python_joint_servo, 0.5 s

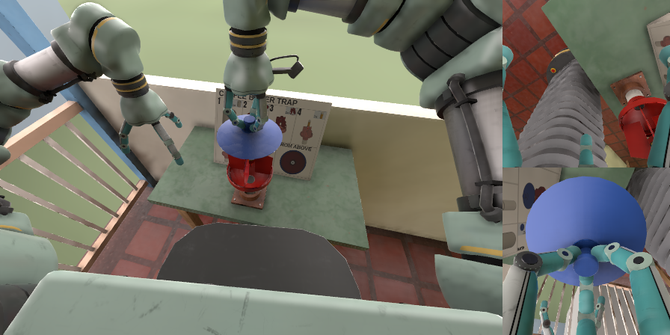R joints 111 7 -85 91 -110 120 65, 431 39 1138, 0 -1 -100, -94 34 0, 14, tips 0 -15 144, 13 7 145, -13 8 144. L joints 94 55 -76 115 -128 135 2, 419 279 1059, -5 0 -100, 98 -17 -5, 142, tips 0 90 142, 78 -45 142, -78 -45 142. Torso joints 371. Base. Camera 101 8 1398, 61 5 -79, 8 -100 0
right.servo_j([1.944, 0.129, -1.478, 1.595, -1.913, 2.098, 1.141])
right.gripper.move(0.014)
right.move_thumb(0.000, -0.015, 0.144)
right.move_index(0.013, 0.007, 0.145)
right.move_middle(-0.013, 0.008, 0.144)
left.servo_j([1.648, 0.956, -1.322, 2.009, -2.240, 2.362, 0.040])
left.gripper.move(0.142)
left.move_thumb(0.000, 0.090, 0.142)
left.move_index(0.078, -0.045, 0.142)
left.move_middle(-0.078, -0.045, 0.142)
torso.move(0.371)
base.move(0.000, 0.000, 0.000)

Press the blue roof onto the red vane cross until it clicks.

right.servo_j([1.892, 0.132, -1.494, 1.637, -1.941, 2.061, 1.188])
right.gripper.move(0.037)
right.move_thumb(0.000, 0.019, 0.120)
right.move_index(-0.026, -0.017, 0.105)
right.move_middle(0.025, -0.016, 0.105)
left.move_index(0.079, -0.045, 0.142)
left.move_middle(-0.078, -0.046, 0.142)
